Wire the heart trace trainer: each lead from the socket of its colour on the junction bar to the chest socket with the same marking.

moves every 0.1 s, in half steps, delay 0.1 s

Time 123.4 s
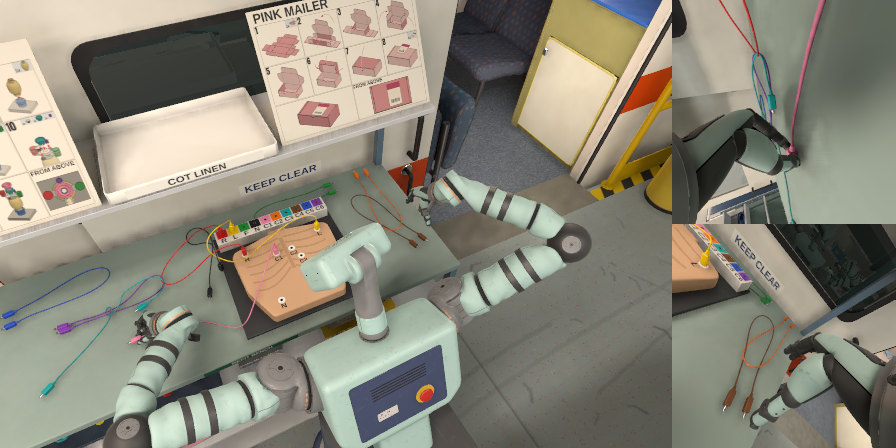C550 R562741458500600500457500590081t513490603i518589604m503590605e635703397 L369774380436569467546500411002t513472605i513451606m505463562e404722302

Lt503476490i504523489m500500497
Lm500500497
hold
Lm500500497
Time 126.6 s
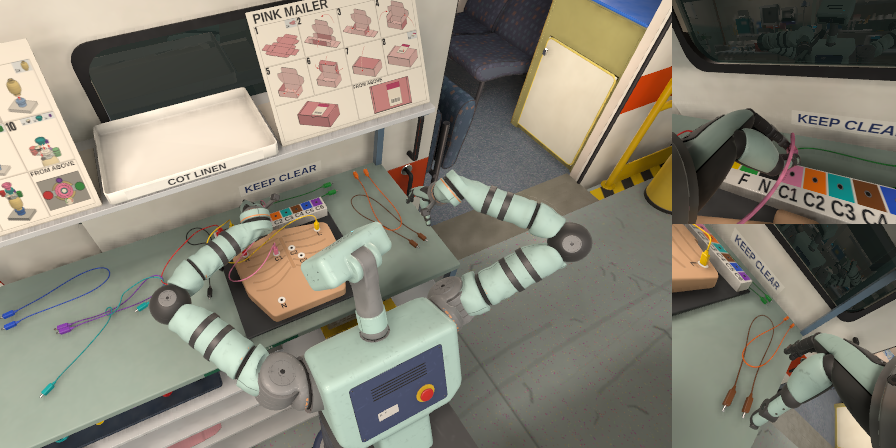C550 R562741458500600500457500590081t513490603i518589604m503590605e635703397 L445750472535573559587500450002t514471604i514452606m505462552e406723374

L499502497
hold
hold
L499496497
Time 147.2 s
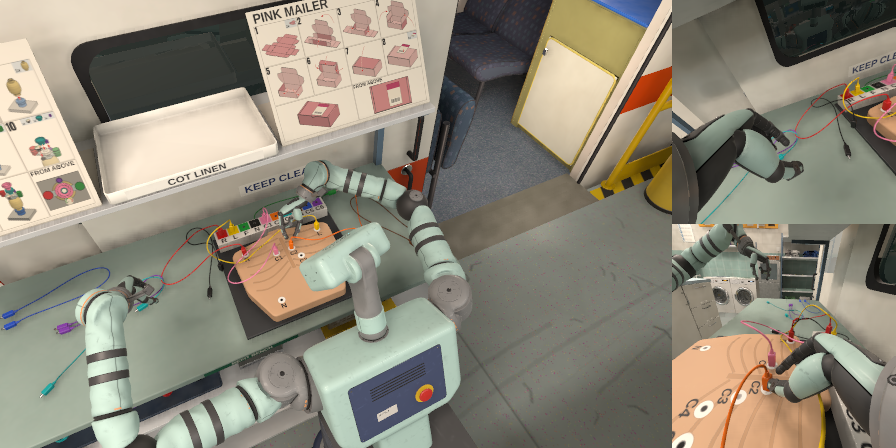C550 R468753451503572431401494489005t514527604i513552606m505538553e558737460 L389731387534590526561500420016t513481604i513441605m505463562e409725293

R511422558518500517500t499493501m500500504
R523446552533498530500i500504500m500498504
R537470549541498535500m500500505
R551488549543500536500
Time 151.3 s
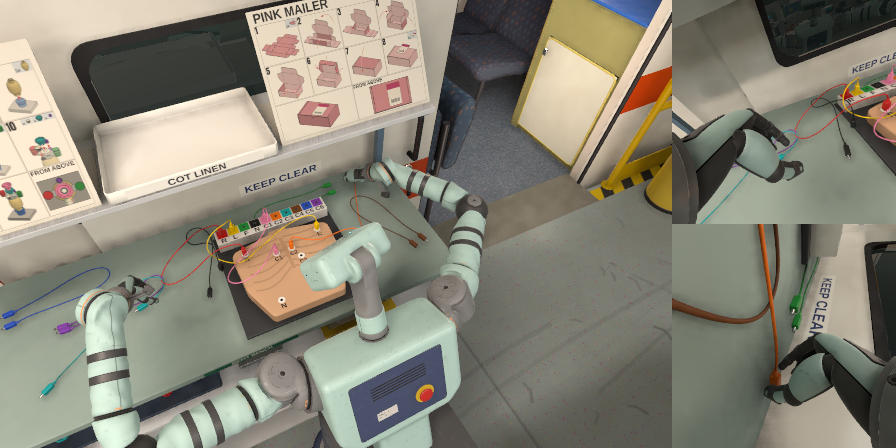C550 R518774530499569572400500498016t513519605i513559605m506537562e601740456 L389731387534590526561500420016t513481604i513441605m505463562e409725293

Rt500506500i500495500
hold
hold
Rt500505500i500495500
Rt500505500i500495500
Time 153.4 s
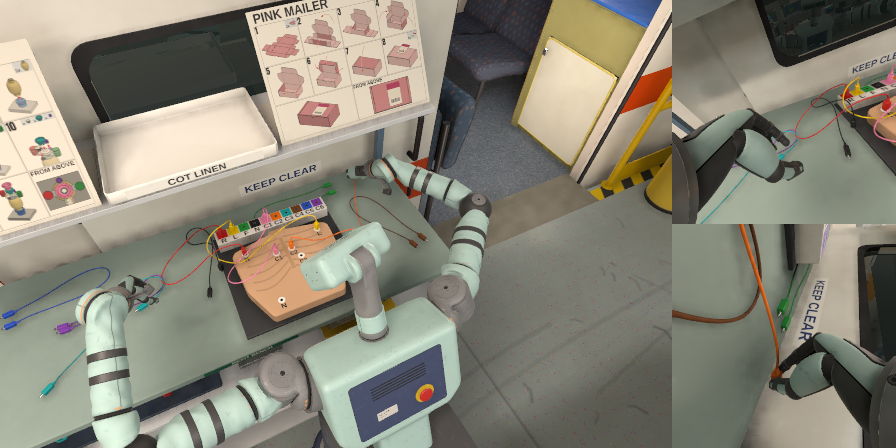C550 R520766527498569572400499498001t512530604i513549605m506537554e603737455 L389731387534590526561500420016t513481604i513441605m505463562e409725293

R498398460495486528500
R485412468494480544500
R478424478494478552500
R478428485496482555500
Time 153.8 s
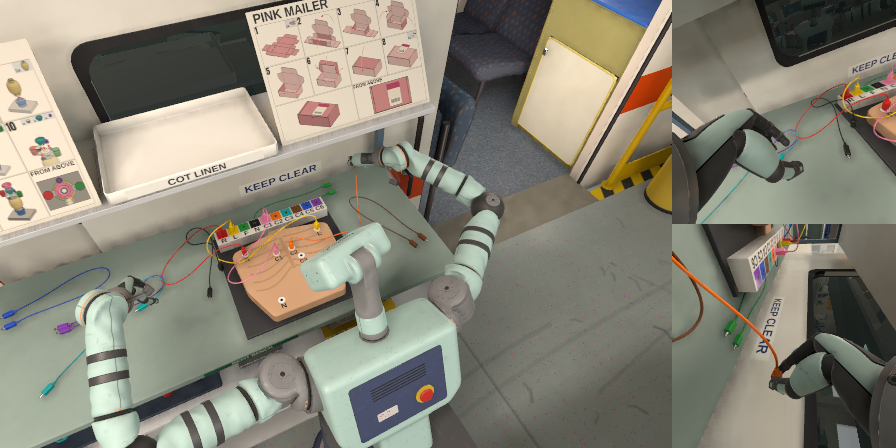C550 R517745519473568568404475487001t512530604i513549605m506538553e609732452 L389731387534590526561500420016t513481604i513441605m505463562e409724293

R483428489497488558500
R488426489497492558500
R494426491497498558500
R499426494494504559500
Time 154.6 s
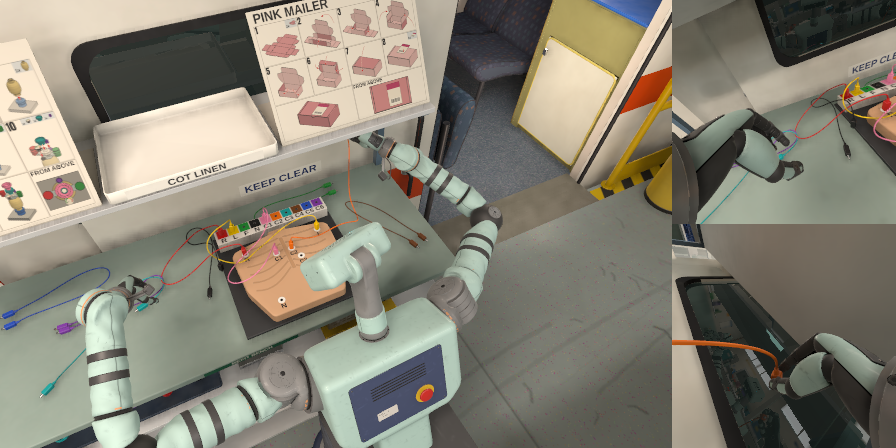C550 R512715516430530564454411491001t512530604i513549605m506538553e611745451 L389731387534590526561500420016t513481604i513441605m505463562e409724293

R500456500471516546500
R496468502465516541500
R487482501456512533500
R476494496450508527500
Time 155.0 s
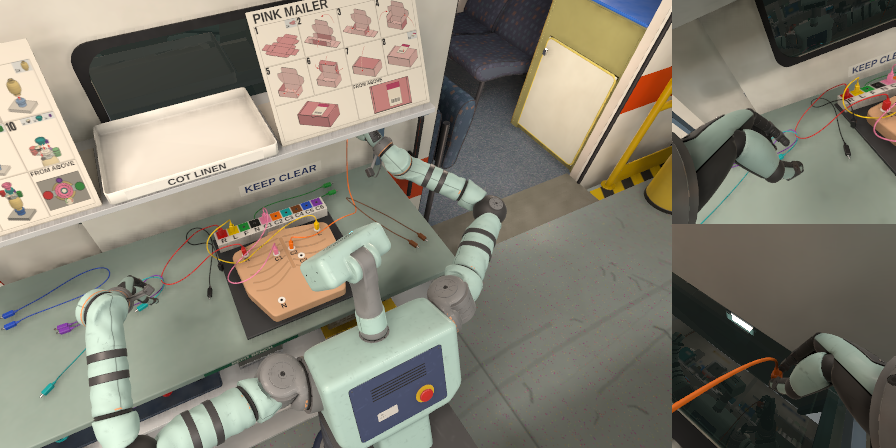C550 R511706517429523566486403518001t512530604i513549605m506538553e611735451 L389731387534590526561500420016t513481604i513441605m505463562e409724293

R463504487448504520500
R450514481445498514500
R439524473444492508500
R429532466445488504500
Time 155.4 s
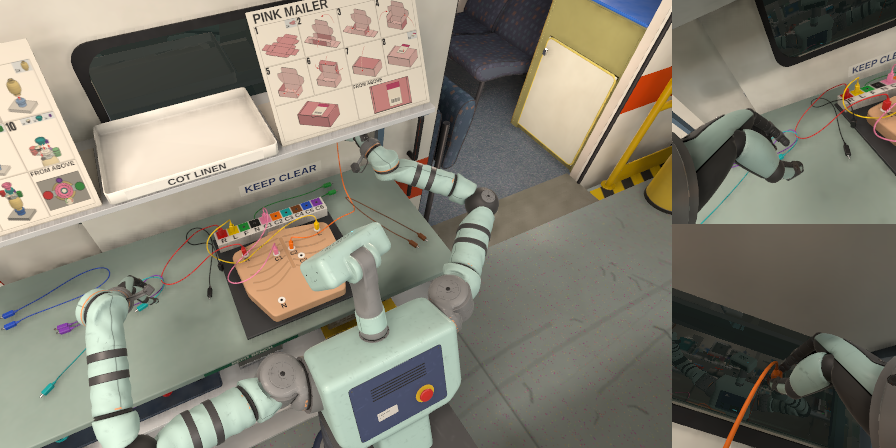C550 R502709514425538555498417555001t512530604i513549605m506538553e605729453 L389731387534591526561500420016t513481604i513441605m505463562e409724293

R417538459445486499500e441474516
R411544450447484496500e435472514
R409548441450482493500
R412552438452482489500
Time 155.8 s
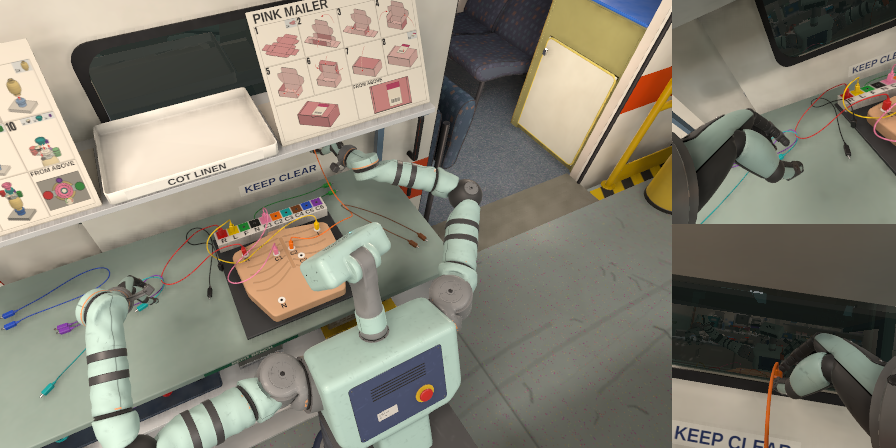C550 R483720504422556527490445583001t512530604i513549605m506538553e593724456 L389731387534591526561500420016t513481604i513441605m505463562e409724293

R415554433456484487500
R419556431457486485500
R427564426461488483500e424492502
R437572429466492482500e432502500
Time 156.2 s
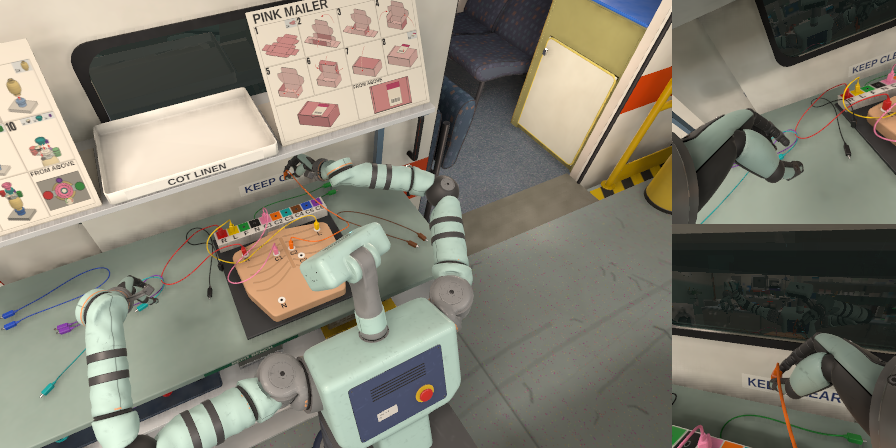C550 R462735486428569494474481595001t512530604i513549605m506538553e573721458 L389732387534591526561500420016t513481604i513441605m505463562e409725293

R459574446476494486500e450516503
R477574465484496492500
R492554483493498496500
R498530492
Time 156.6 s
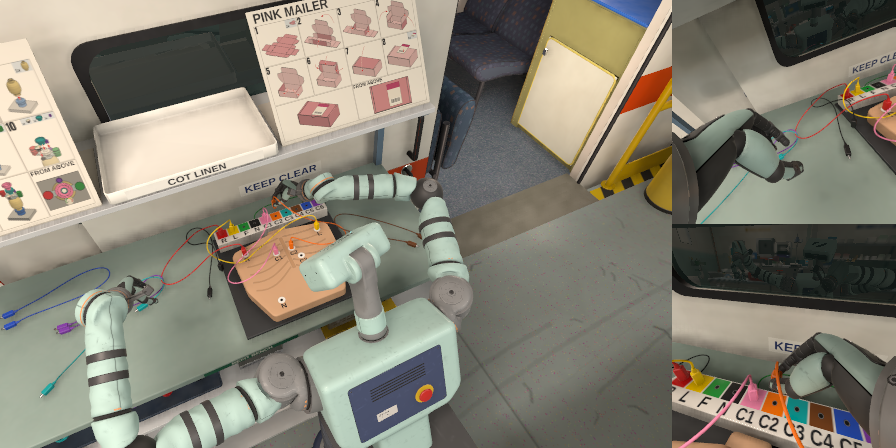C550 R455750477434573483470495595001t512530604i513549605m506538553e566724459 L389732387534590526561500420016t513481604i513441605m505463562e409724293

R501512496498500499500
hold
hold
hold
hold
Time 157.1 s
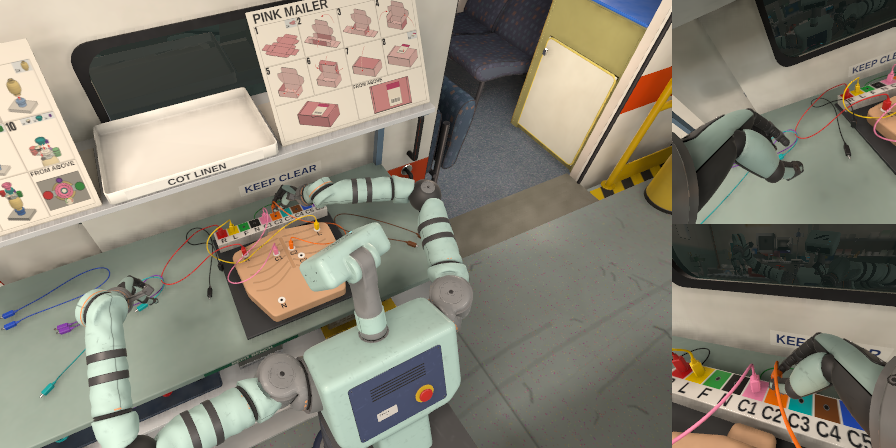C550 R455753477434573482470496595001t512530604i513549605m506538553e566726459 L389731387534590526561500420016t513481604i513441605m505463562e409724293

hold
R504496501
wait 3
R504502501499500502500
R504506501496500502500
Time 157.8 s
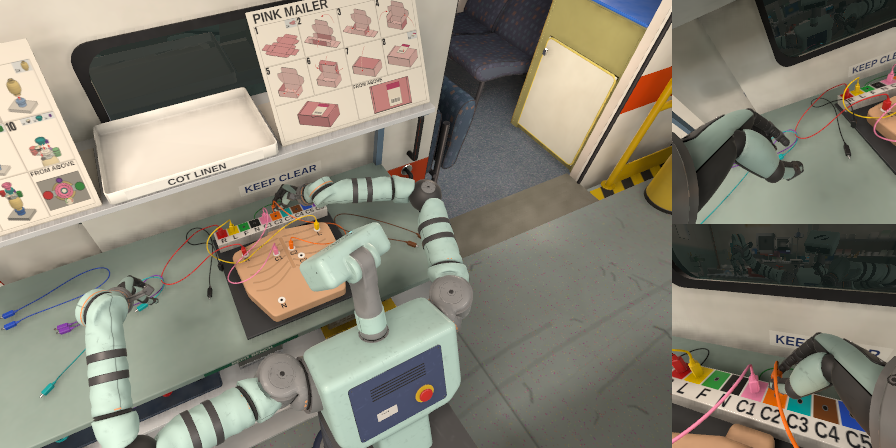C550 R455753477434573482470496595001t512530604i513549605m506538553e566726459 L389731387534590526561500420016t513481604i513441605m505463562e409724293

R503506499
R503506499
R504506498
R504506498
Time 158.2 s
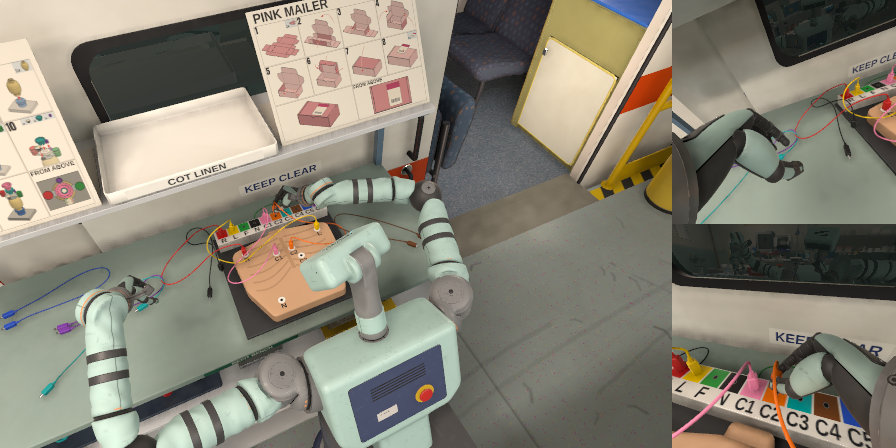C550 R455755477434572481470498595001t512530604i513549605m506538553e566727459 L389731387534590526561500420016t513481604i513441605m505463562e409724293

R503508499
R501506498
R501504498
hold
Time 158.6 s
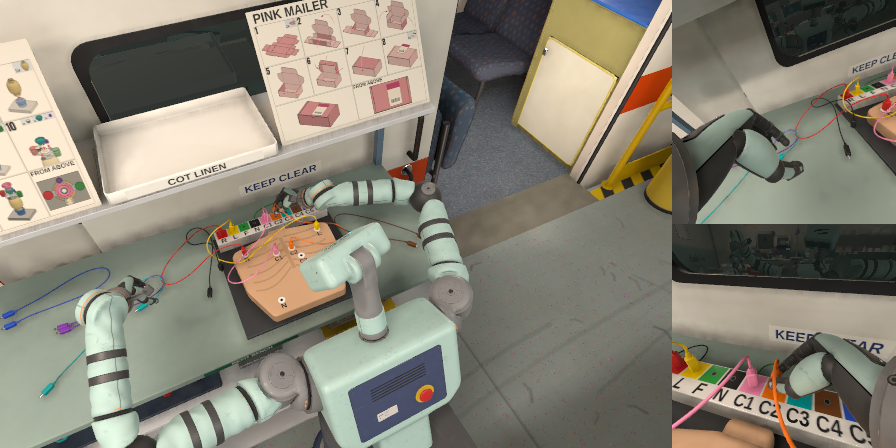C550 R455756477433572481470497595001t513530605i513549605m506538553e566728460 L389731387534590526561500420016t513481604i513441605m505463562e409724293

hold
R503500499
Rt502527487i505473486
R504500498t504537477i508464476
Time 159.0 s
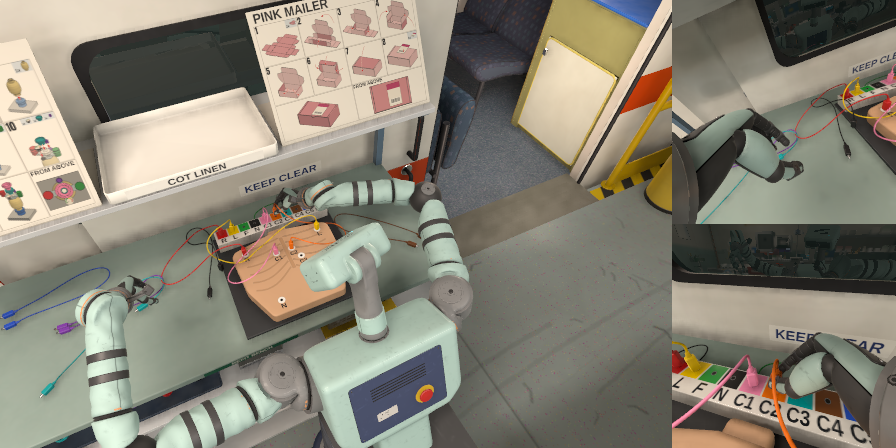C550 R455757477433572481470497595001t513530605i513549605m506538553e566729460 L389731387534590526561500420016t513481604i513441605m505463562e409724293

R506502499t505538476i509463475
Rt505538476i508463474
R503506499
R501508498
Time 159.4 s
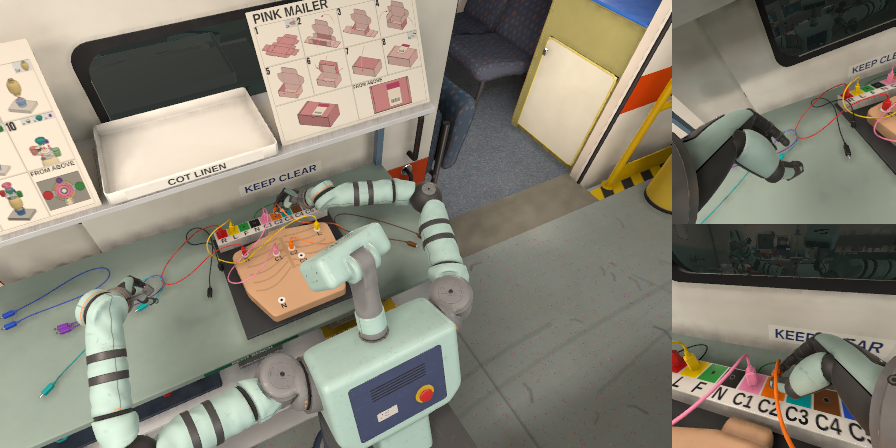C550 R456757477433572481470497595000t513531604i513549605m506538553e567729460 L389731387534590526561500420016t513481604i513441605m505463562e409724293

R502510497
R502512497
R501512498
hold
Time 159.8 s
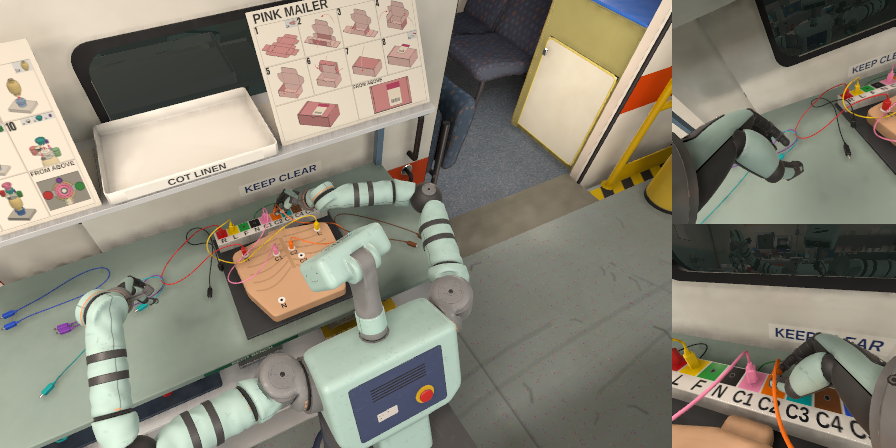C550 R456758477433572481470497595000t513531604i514550605m506538553e567730460 L389731387534590526561500420016t513481604i513441605m505463562e409724293

R503506499498500499500
hold
hold
R503502499t501521491i503478490 L502504504494498508500
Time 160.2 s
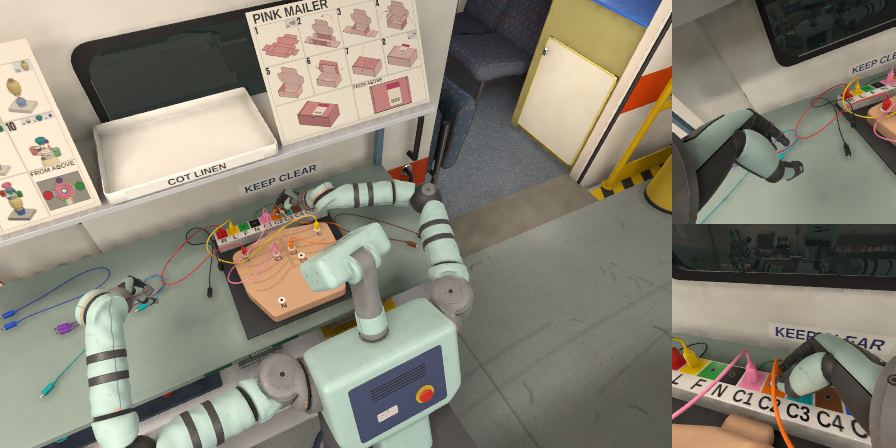C550 R456758477433572481470498595000t513531604i514549605m506538553e567730460 L389731387534590526561500420016t513481604i513441605m505463562e409724293

R503496499t500501500i500499500 L499512509485498519500
R504494498t500499500i500501500 L495520518475498529500
R506492499t500499500i499502500 L489528527471498536500
R518480502t500499499i499501499 L484532535468496541500
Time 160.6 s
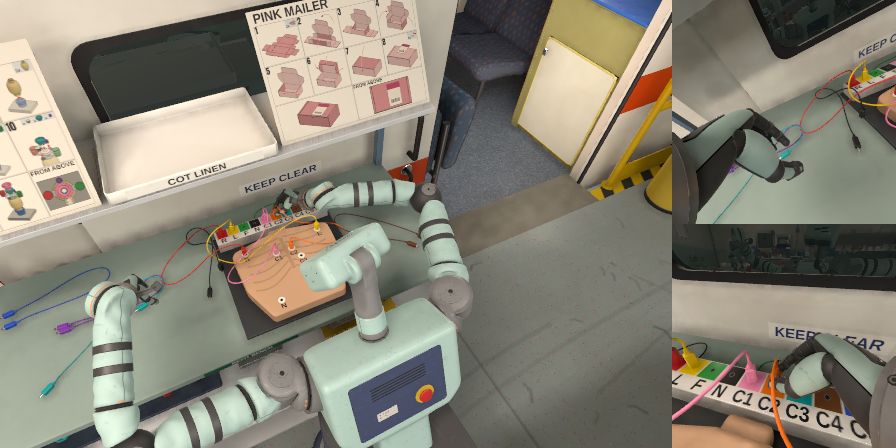C550 R456758477434572481470498595003t513529605i514551606m506538553e567729460 L388735389522596516562499421016t513481604i513441605m505463562e407723296

R532462507t500498499i499502499 L480534540468496541500
R552432513t500491499i499508499m500499504 L477534545468498541500
R563406518501500506500t500491500i500507500m500499506 L474534550467498543500
R563398528508502520500i500505500m500500505e564476490 L474532550467496543500
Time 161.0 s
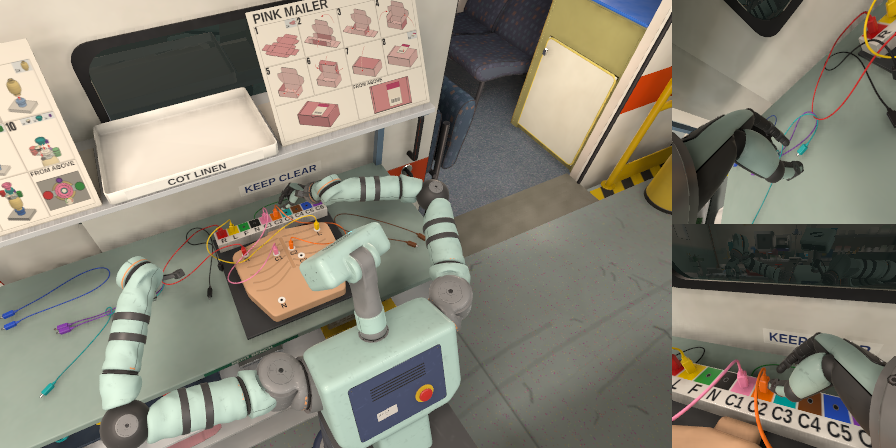C550 R462750479433572481471498596007t513527604i513554605m506538553e573725459 L381743397492599492563499423016t513481604i513441605m505463562e401720310

R557404534514504533500m500500505e566494491 L474530545467496543500
R551422535519502544500m500500504 L478532540468496541500
R549434528522500549500 L482538534468496541500e490510583
R557440519527494550500 L484552520471498536500
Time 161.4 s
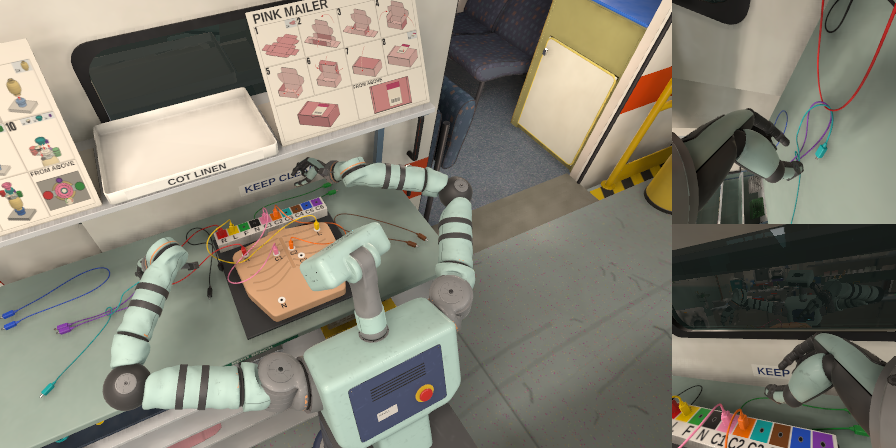C550 R475728487416553490475479595016t513520604i513559605m506537561e591725457 L374752407461585464566499425016t513481604i513441605m505463562e396723333

R568442510531488547500m499500501 L487560505477498528500
R580448499533482541500 L492550497486500517500
R593452490537476535500 L497528498494500508500
R607460478538468526500 L499510497
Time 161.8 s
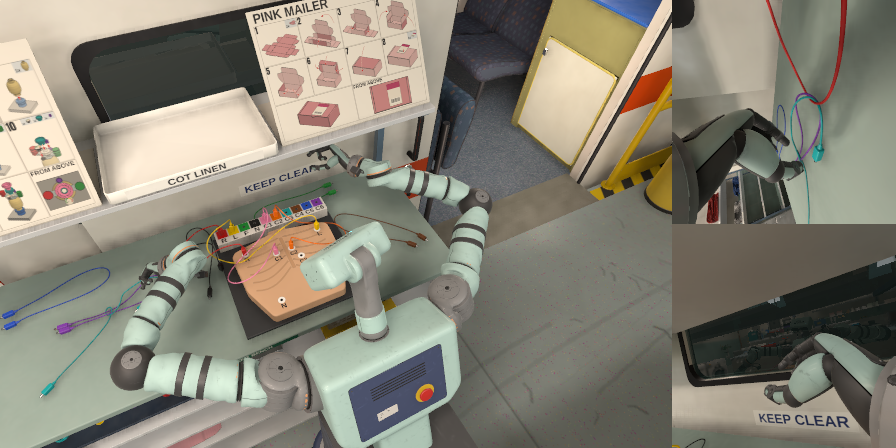C550 R490715489404526490478451584016t513519604i513559605m505537562e608735452 L370763408447570452567500426016t513481604i513441605m505463562e395726338

R616472467538464516500
R619486460534460503500e572470443
R618500457530458491500
R616514457522460478500
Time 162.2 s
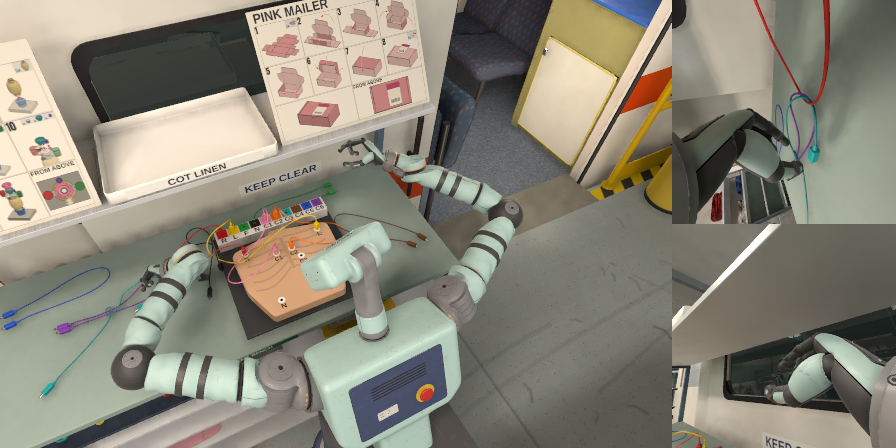C550 R512710482406522474466430563016t513519604i513559605m505537562e622731443 L370764408447570452567500426016t513481604i513441605m505463562e395726338

R614522459514462468500
R614528459507466461500
R611532461500470454500
R606532465493476449500
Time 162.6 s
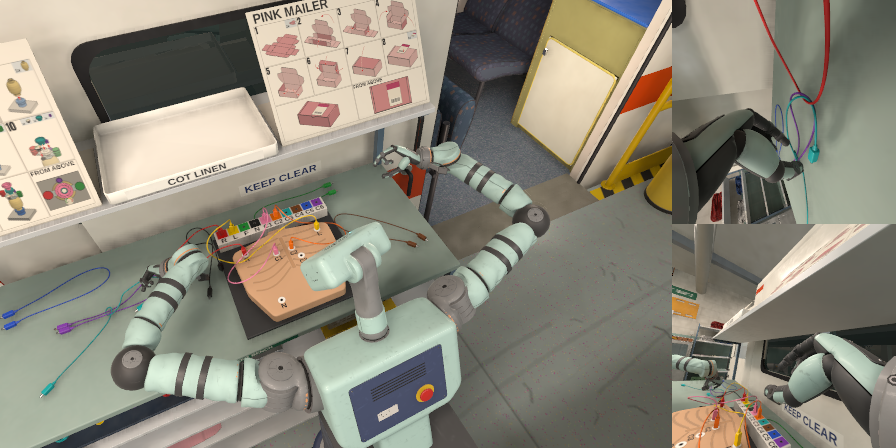C550 R537715473423544454437434541016t513519604i513559605m505537562e631723429 L370764408447570452567500426016t513481604i513441605m505463562e395726338

R601532469485480447500
R592530471481486446500
R583526474477492448500
R568518478476498453500
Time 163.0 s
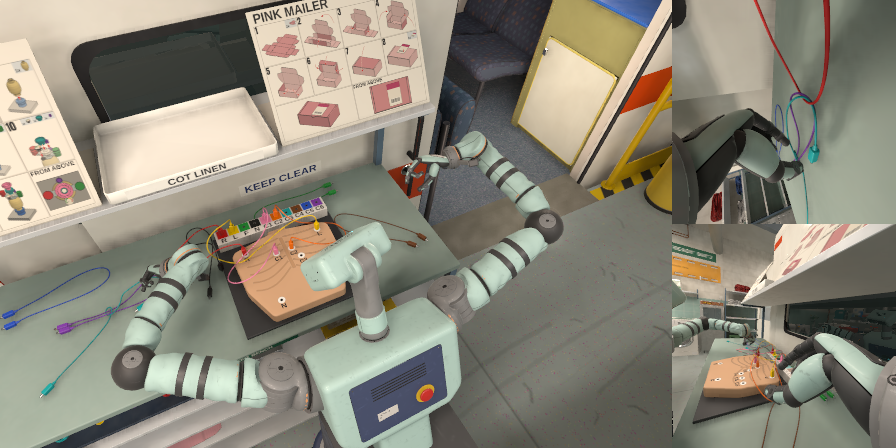C550 R560723466451563440413466536016t513519604i513559605m505537562e635719422 L370764408447570452567500426016t513481604i513441605m505463562e395726338

R553512483478500461500
R533508486483500474500
R517504492491500484500
R508500496
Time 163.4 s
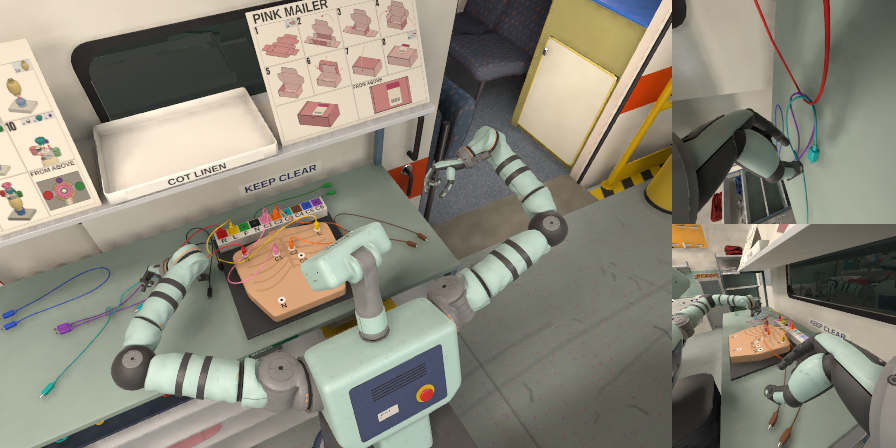C550 R572726462469564430408496538016t513519604i513559605m505537562e636718419 L370764408447570452567500426016t513481604i513441605m505463562e395726338

hold
hold
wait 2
R498498496
hold
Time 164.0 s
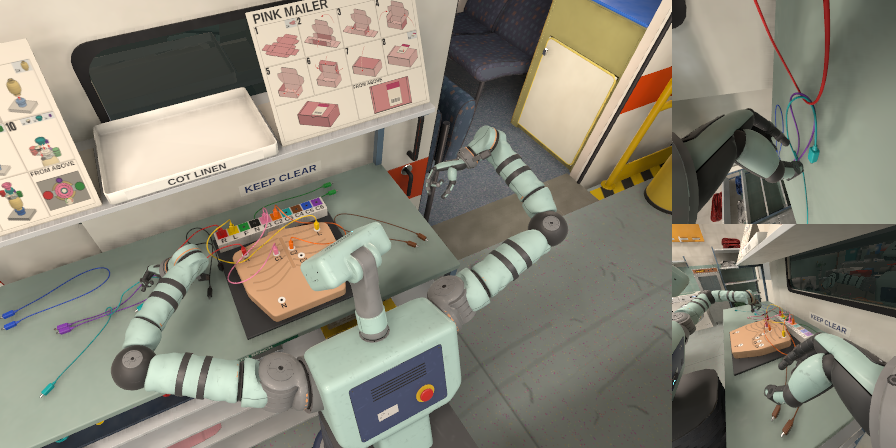C550 R573726462471564429408500538016t513519604i513559605m505537562e636718420 L370764408447570452567500426016t513481604i513441605m505463562e395726338

hold
R499498497
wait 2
L489526488499502502500
L478554478499504502500
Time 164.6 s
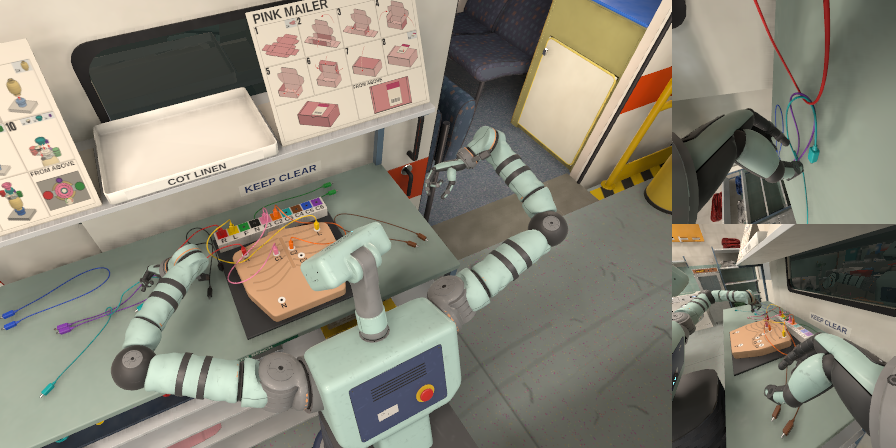C550 R573727461471564429408500538016t513519604i513559605m505537562e636718420 L370764408447570452567500426016t513481604i513441605m505463562e395726338

L480548479
L488528485
L496512492
hold
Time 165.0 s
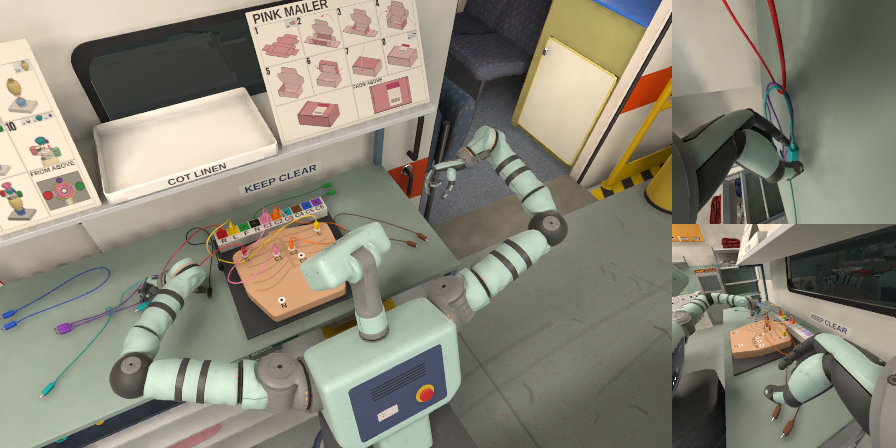C550 R573727461471564429408500538016t513519604i513559605m505537562e636718420 L366773405446569452566500425016t513481604i513441605m505463562e394729335

hold
hold
Lt500498500i500503500
Lt500495500i500505500
Li500505500
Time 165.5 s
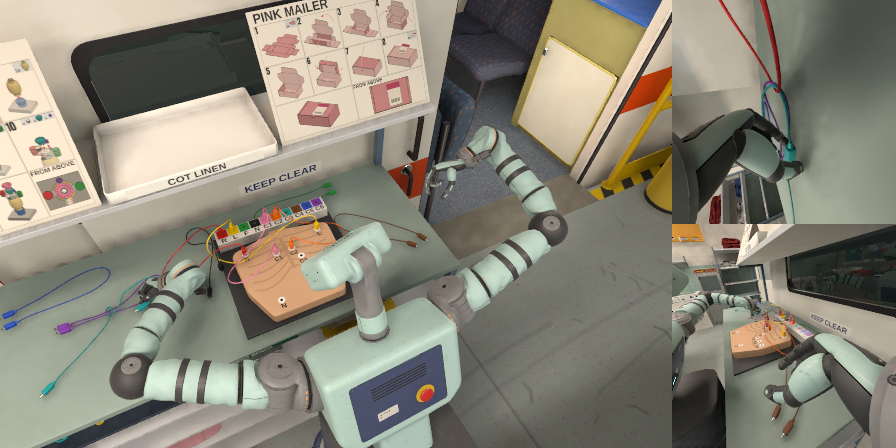C550 R573727461471564429408500538016t513519604i513559605m505537562e636718420 L366774404446569452566500425015t513480604i513441605m505463562e394729335

Lt500496500i500506500
Lt500496500i500506500
Li501506500
Lt500496500i501507500
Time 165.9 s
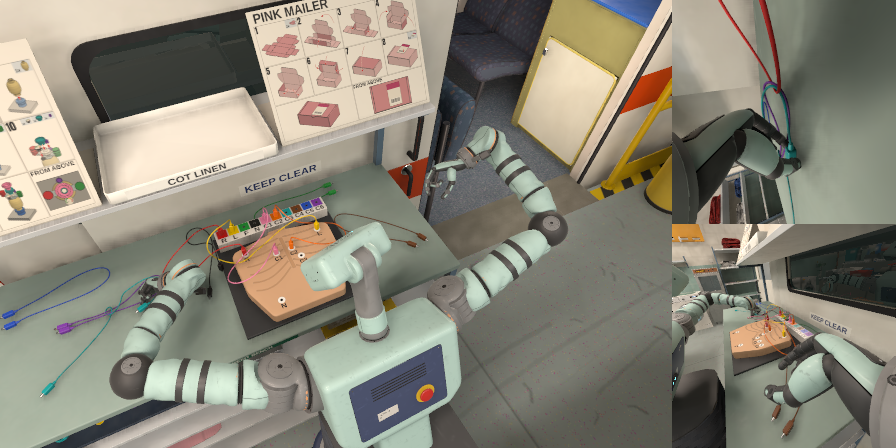C550 R573727461471564429408500538016t513519604i513559605m505537562e636718420 L366774405446569452566500425007t512475604i513448606m505463562e394729335

Lt500496500i501507500
Lt500496500
Lt501493498i502510496m500500499
Lt502484494i503518492m500500497
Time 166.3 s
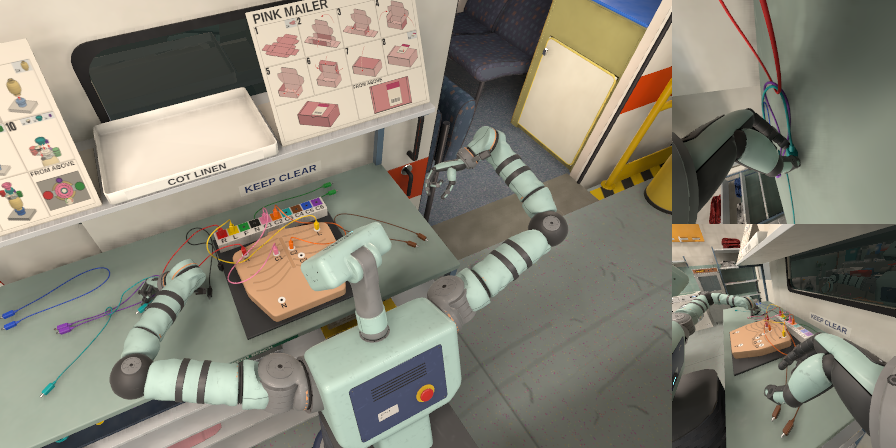C550 R573727461471564429408500538016t513519604i513559605m505537562e636718420 L366774405446569452566500425004t512473605i513451607m505463562e394729335

Lt503477490i505524487
Lt503480492i504519491m500500497
Lt502483494i503516493m500500497
Lt502486495i503514494
Lt501490497i502510496m500500497
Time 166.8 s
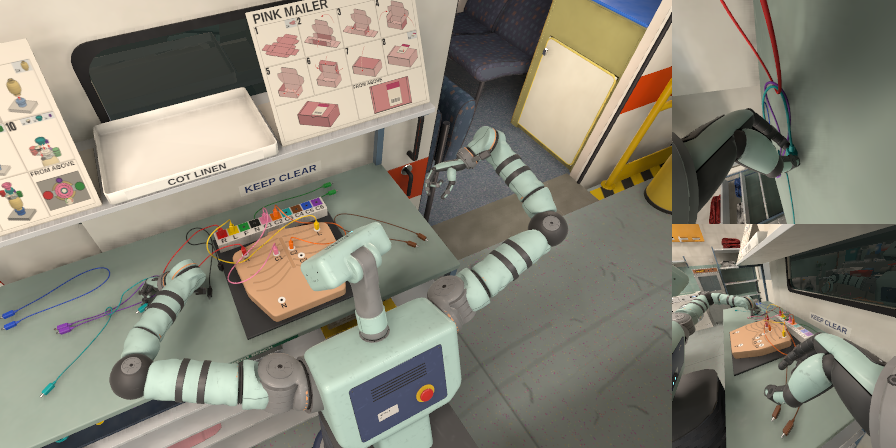C550 R573727461471564429408500538016t513519604i513559605m505537562e636718420 L366774404446569452566500425002t513472604i513453605m506463559e394729335

hold
L501498498t502487496i502514495m500500498
L503478502501502498500t502484494i502516493m500500498
L508452506t503482493i503518492m500500498
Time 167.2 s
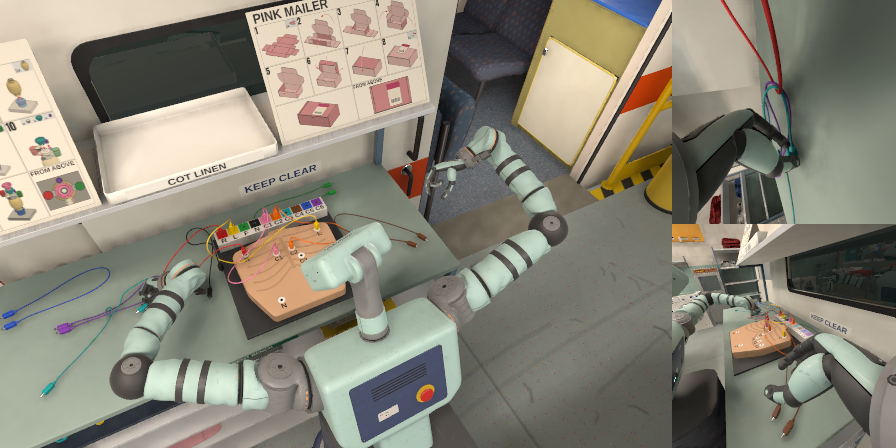C550 R573727461471564429408500538016t513519604i513559605m505537562e636718420 L366774404446569452566500425003t512472604i514452606m506463556e394729335

L524426518503508495500t502487496i501513495m500500498
L545408537505514489500t502490497i502510497m500499498
L563410550508520484500
L577424554510524482500i502510496e509474537
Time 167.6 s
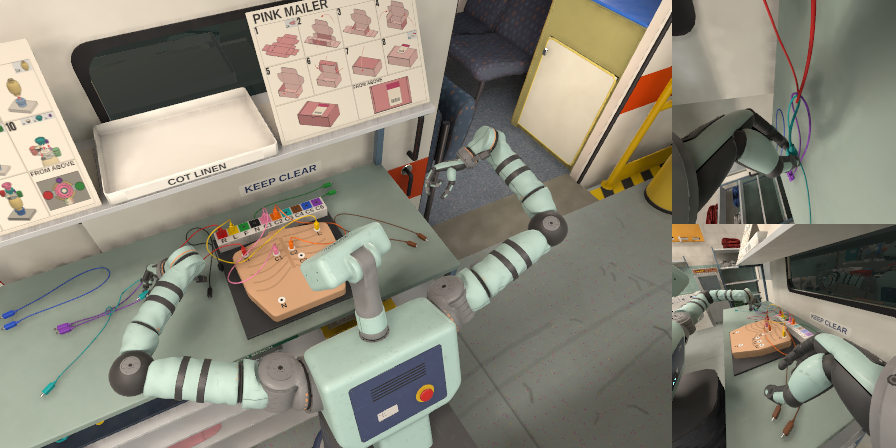C550 R573726461471564429408500538016t513519604i513559605m505537562e636718420 L372760410446573458561499421003t512472604i513452606m506463553e395725336

L591436551510526478500t502488496i502513495
L600444545510526475500t502486495i502515494
L605456537507526471500t502483494i503517493
L611464529507526468500t503481493i504519492
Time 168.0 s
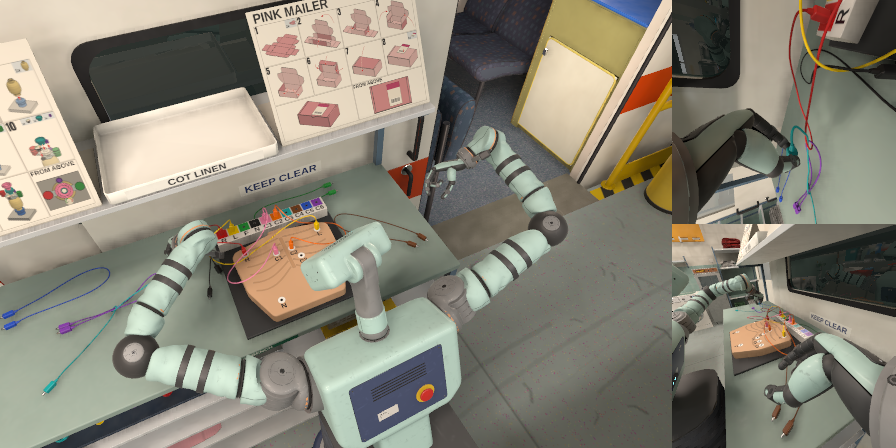C550 R573727461471564429408500538016t513519604i513559605m505537562e636718420 L391746422452584473545497411003t513472604i513452606m506462553e397720343

L615470519506526466500t503479492i503521490
L618478512506524463500t504479491i500522488
L619484503505524460500i504522489
L619488498505524457500
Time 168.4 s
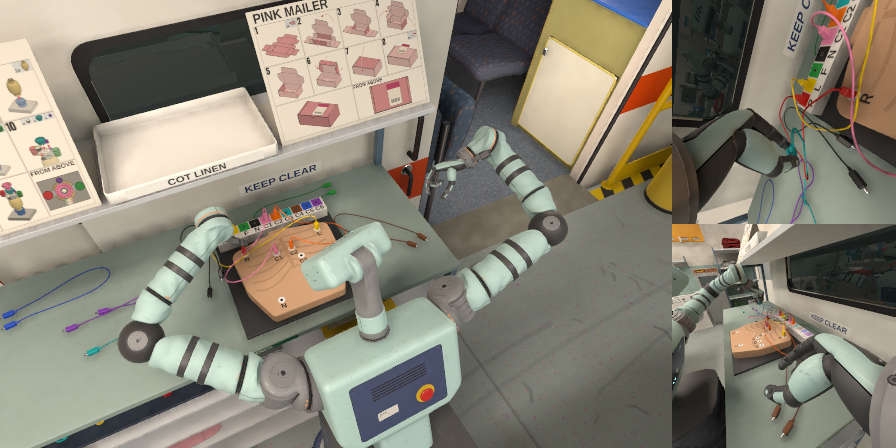C550 R573727461471564429408500538016t513519604i513559605m505537562e636718420 L420739428473595486523492403002t512472604i514453605m506462553e399716350

L617492494502522453500
L617496492502522451500
L610498494500522450500
L602498499500522447500
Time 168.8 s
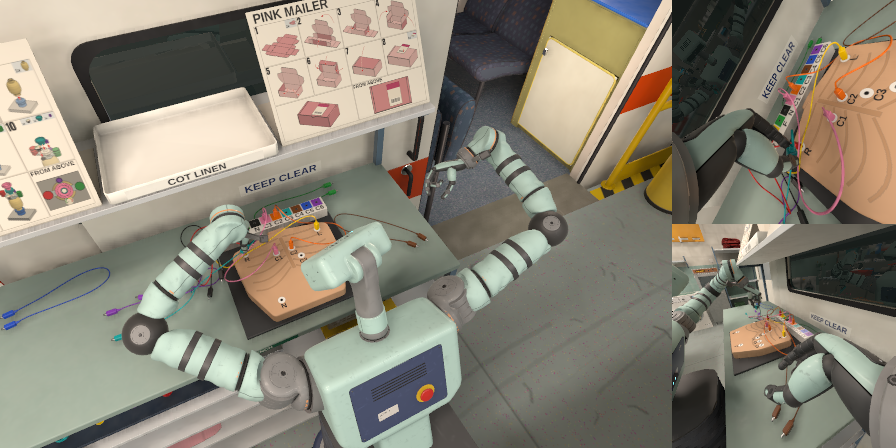C550 R573727461471564429408500538016t513519604i513559605m505537562e636718420 L444738427500599490505490401002t512472604i514453605m506462553e400716353

L594500508500522447500t503478491i504523489
L583502517501522448500
L568504529501524448500
L554506539500528450500
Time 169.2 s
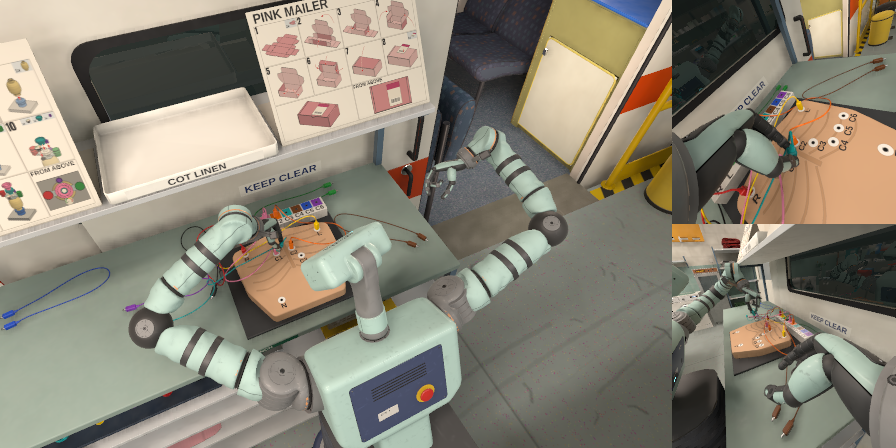C550 R573727461471564429408500538016t513519604i513559605m505537562e636718420 L466738429534593487484492402002t512472604i513452606m506462553e400721360

L539514543501532455500
L524522540502536461500
L508540524500534471500
L497562508498528484500
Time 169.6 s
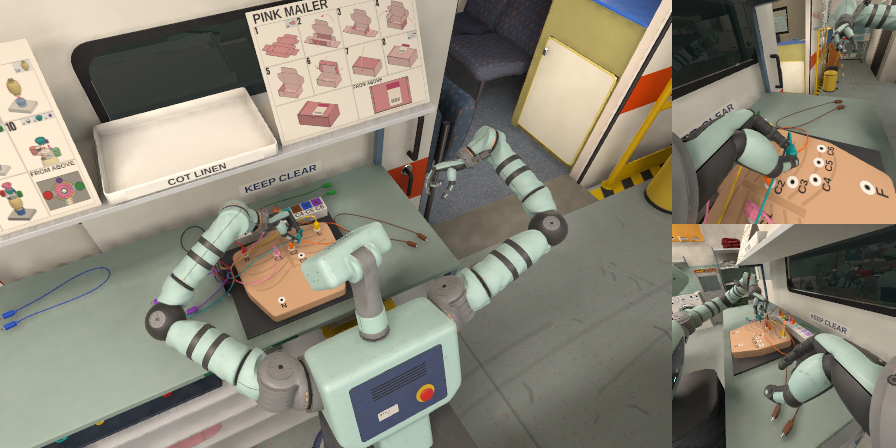C550 R573727462471564429408500538016t513519604i513559605m505537562e636718420 L476741438558577475459501409002t511472604i513452606m506462553e402736371

L495556497499518494500
L496534495
L498514496500502500500t503479492i504522490
Lt503486496i503516494
